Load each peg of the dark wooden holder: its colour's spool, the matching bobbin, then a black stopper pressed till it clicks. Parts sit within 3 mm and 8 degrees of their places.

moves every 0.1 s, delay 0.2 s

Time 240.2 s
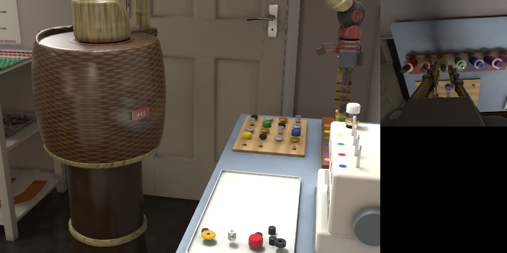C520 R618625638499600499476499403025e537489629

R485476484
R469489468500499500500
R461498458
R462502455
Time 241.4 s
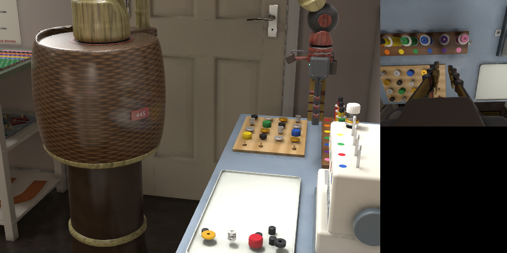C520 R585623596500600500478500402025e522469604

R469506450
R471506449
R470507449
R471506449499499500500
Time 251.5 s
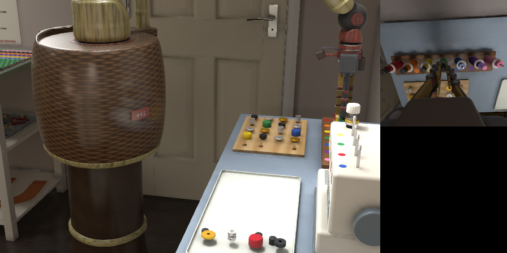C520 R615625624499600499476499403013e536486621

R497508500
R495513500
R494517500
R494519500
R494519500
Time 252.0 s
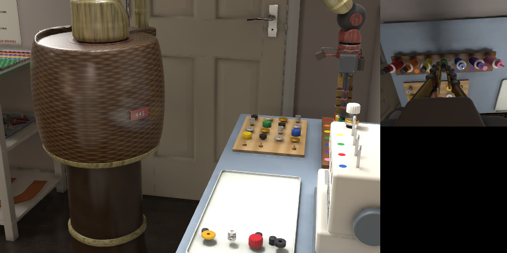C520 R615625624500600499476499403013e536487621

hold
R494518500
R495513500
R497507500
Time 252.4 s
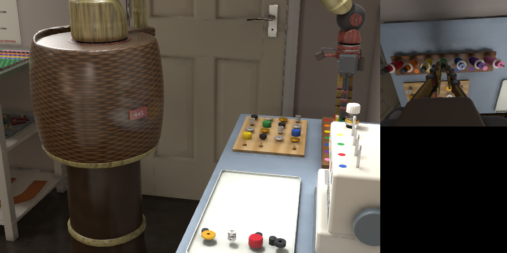C520 R615625624500600499476499403013e537488621

R498502500
R499498500
R499497500
hold
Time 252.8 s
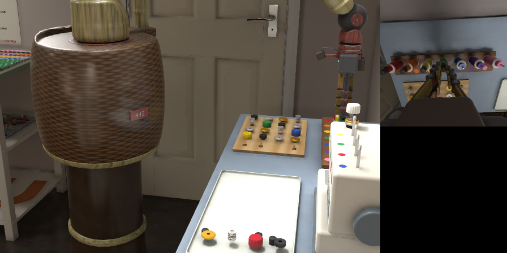C520 R615625624499600499476499403013e536487621

hold
R497497500
hold
hold
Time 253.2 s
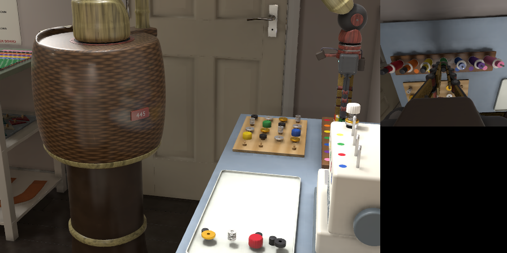C520 R615625624499600499476499403013e536486621

hold
R498497500500500500500
hold
hold
hold
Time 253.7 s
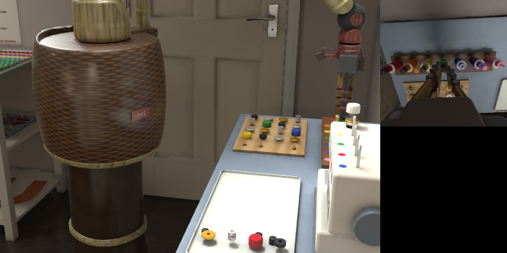C520 R615625624500600499476499403013e536486621

R498497500500500500512
hold
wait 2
R498498500
hold
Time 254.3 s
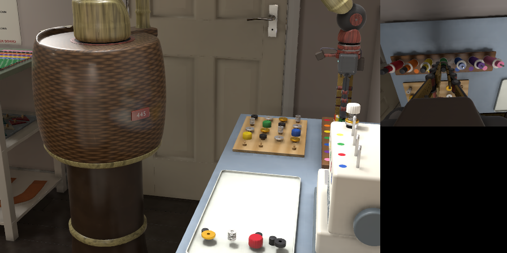C520 R615625624499600499476499403020e535485621

hold
hold
hold
hold
hold
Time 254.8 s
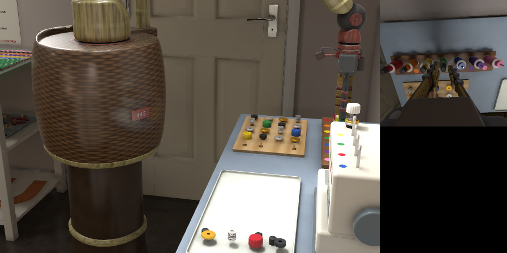C520 R615625624499600499476499403025e536486621

hold
R498498500
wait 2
R498495500500500500507
R498486499
R496477496
R484478484
R468487471
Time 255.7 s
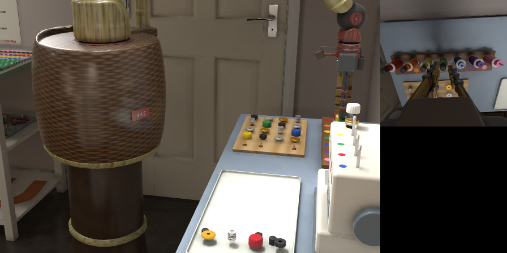C520 R614622623499600499476499403025e534482621

R459497461
R459502459
R460506458
R461507458
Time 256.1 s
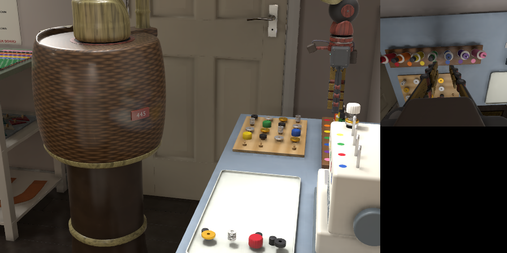C520 R602618611500600499476499403032e528473613

R462506457
R462506457
R464506455
R464506454
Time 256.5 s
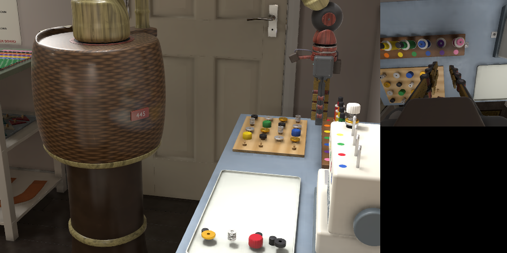C520 R587622594500600500476500403032e523469603

R466506453
R467506453
R469506452
R470506452
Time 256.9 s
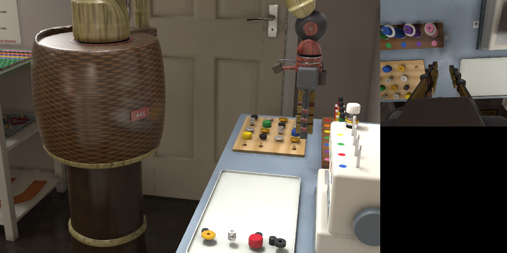C520 R573625575500600500476500403032e518467590

R472506451
R473506450
R475506448
R476506448
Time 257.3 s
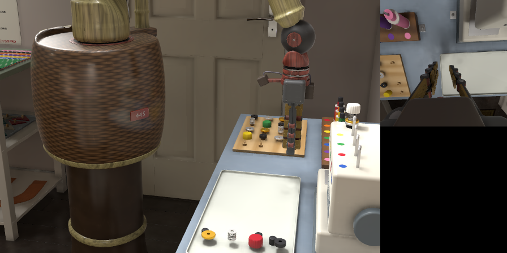C520 R561628556500600500476500403032e512469577

R478506447
R480505447
R481506446
R483506446
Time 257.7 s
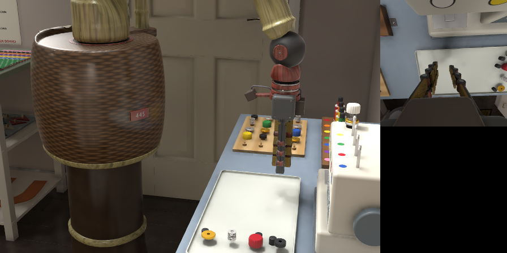C520 R552631534500600500476500403032e507473564

R485506445
R487505445
R488506445
R490507447
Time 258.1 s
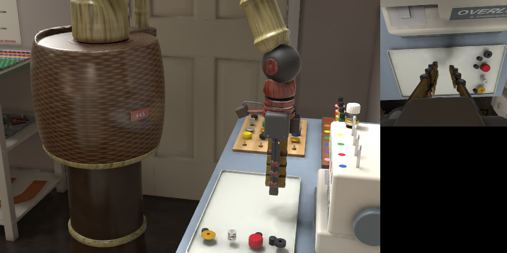C520 R546635512499600500476500403032e502479551

R492507453
R495508461
R497509475
R498509487
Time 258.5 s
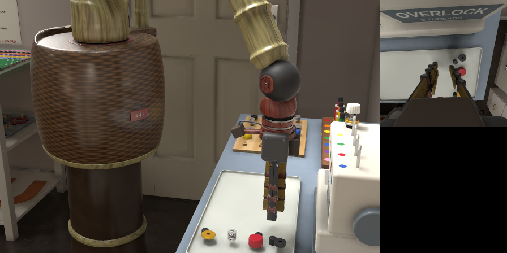C520 R543638491499600501476500403032e499488541

R498505496
hold
hold
hold
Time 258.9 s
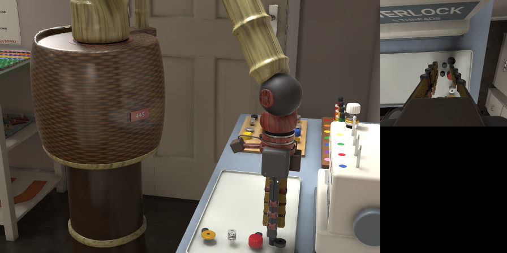C520 R542642486499600500476500403032e499492539

hold
hold
R500499501
hold
hold
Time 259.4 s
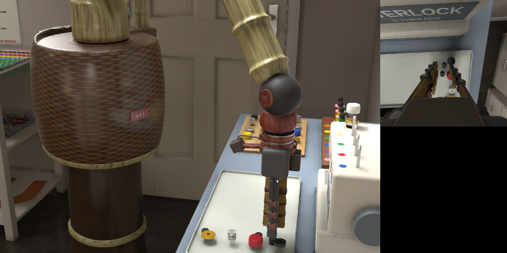C520 R542642486499600500476500403032e499492539

R500498500
hold
R499498500
R499498505
R501499512
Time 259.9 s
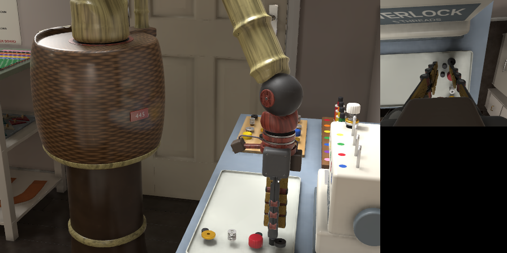C520 R543642486499600500476499403032e499492539

R502502515
R501506510
R500507505
R500504501
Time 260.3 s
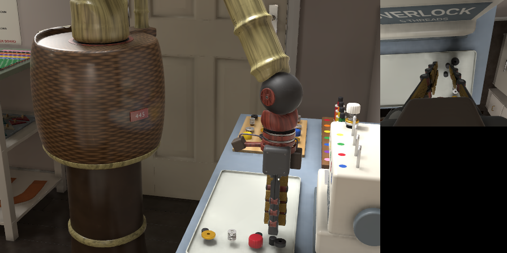C520 R543642490499600499476499403032e500492541

R499500500
hold
hold
hold
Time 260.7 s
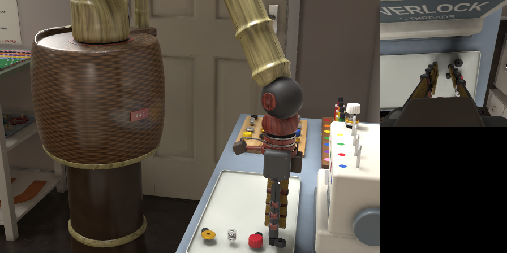C520 R544645490499600500476499403032e501493541

hold
R499499500
R499500500
R499501500
hold
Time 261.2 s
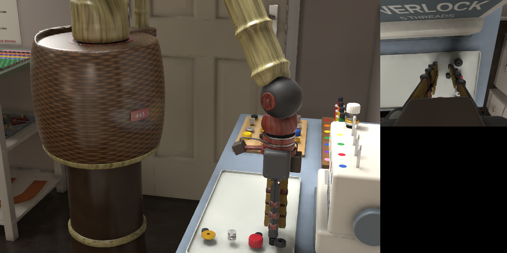C520 R544645490499600500476499403032e501493541

R499498501
hold
hold
hold
hold
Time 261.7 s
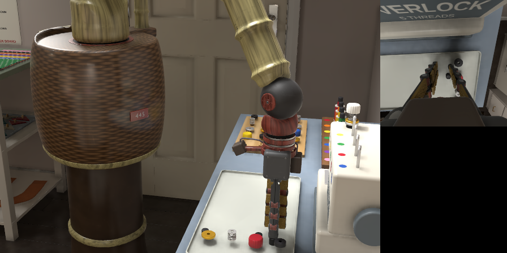C520 R544645491499600500476499403032e501493541

hold
R499499501
hold
R499499504
R499499506
R499499507
R499499507
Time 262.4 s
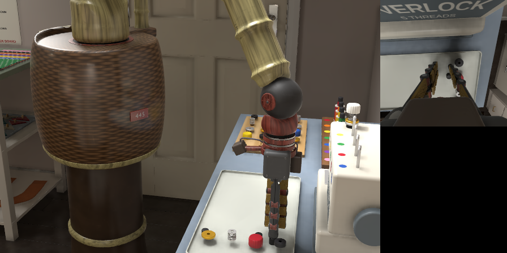C520 R544645492499600499476499403032e501493541

R499499507
R499499508
R499499508
R499499508
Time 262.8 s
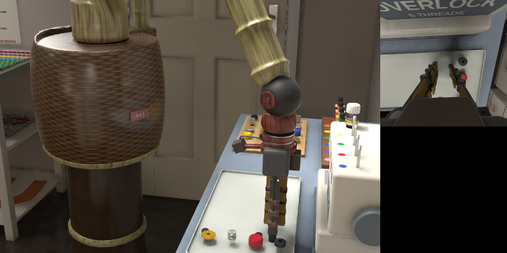C520 R544645494499600499476499403032e501492543

R499499508
R499499507
R499497505
R499495502
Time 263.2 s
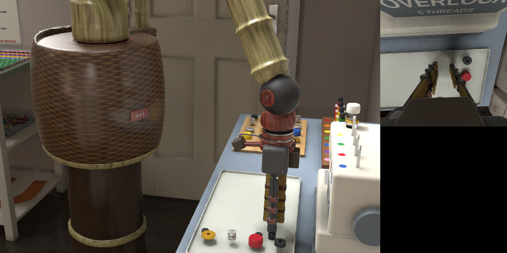C520 R544645497499600499476499403032e502491544

R499489500
R499484500
R499484500
R499488500
